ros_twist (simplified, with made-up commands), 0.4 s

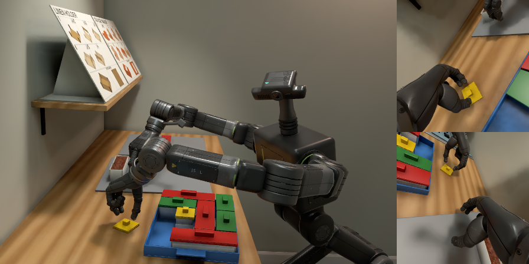R 591 -100 920, 1 1 -100, 79 61 1, 68, tips 15 5 125, 24 88 125, 6 88 125, -10 41 65, -21 39 59. L 689 144 895, 0 0 -100, -65 76 1, 36, tips 15 -21 124, 24 -72 126, 6 -73 125, -10 -40 66, -22 -39 60. Base. Camera 826 1020 1365, -34 -90 -25, -94 34 7

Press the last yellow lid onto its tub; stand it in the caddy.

right_twist: {linear: {x: -0.094, y: -0.228, z: -0.001}, angular: {x: -0.02, y: 0.00, z: 0.14}}
right_gripper: {position: 0.068}
right_thumb: {thumb_x: 0.000, thumb_y: 0.000, thumb_z: 0.000}
right_index: {index_x: 0.000, index_y: 0.000, index_z: 0.000}
right_middle: {middle_x: 0.000, middle_y: 0.000, middle_z: 0.000}
right_ring: {ring_x: 0.000, ring_y: 0.000, ring_z: 0.000}
right_little: {little_x: 0.000, little_y: 0.000, little_z: 0.000}
left_twist: {linear: {x: 0.000, y: -0.001, z: 0.001}, angular: {x: -0.01, y: -0.01, z: 0.00}}
left_gripper: {position: 0.036}
left_thumb: {thumb_x: 0.000, thumb_y: 0.000, thumb_z: 0.000}
left_index: {index_x: 0.000, index_y: 0.000, index_z: 0.000}
left_middle: {middle_x: 0.000, middle_y: 0.000, middle_z: 0.000}
left_ring: {ring_x: 0.000, ring_y: 0.000, ring_z: 0.000}
left_little: {little_x: 0.000, little_y: 0.000, little_z: 0.000}
cmd_vel: {linear: {x: 0.000, y: 0.000}, angular: {z: 0.000}}
